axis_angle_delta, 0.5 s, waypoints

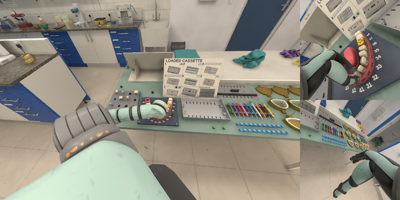R 439 -224 1041, 0 0 -100, 100 0 0, 81, tips 13 -10 103, 18 89 104, 3 90 105. L 355 367 847, 1 0 -100, -59 -81 0, 16, tips 13 -20 105, 13 -59 106, 5 -36 62. Base. Head 52 45. Camera 78 65 1429, 39 55 -74, 78 -62 -5

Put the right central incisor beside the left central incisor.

right position: 0.0 0.0 0.0; rotation: 1.00 0.08 -0.03 0.1
left position: -1.2 6.2 3.4; rotation: -0.03 0.03 -1.00 1.0; gripper: 1.7; thumb: 0.0 0.1 0.0; index: 0.0 -0.1 0.0; middle: 0.0 0.0 0.0
base: 0.0 0.0 0.0
head: -0.1 0.0
